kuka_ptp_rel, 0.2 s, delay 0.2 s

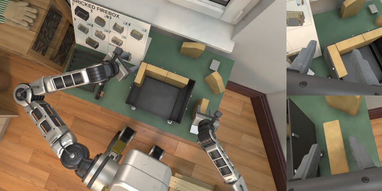R joints 59 48 -72 117 -141 71 55, 499 -145 175, 60 15 -79, 24 -97 0, 51. L joints 77 76 -65 123 -107 62 30, 482 265 322, 65 -24 -72, -34 -94 0, 60. Torso joints 393. Base. Camera 314 88 1184, 8 6 -100, 54 -84 -1

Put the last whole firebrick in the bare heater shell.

R: PTP_REL {A1 -0.53, A2 -0.09, A3 -0.21, A4 -0.41, A5 -0.61, A6 -0.58, A7 0.04}
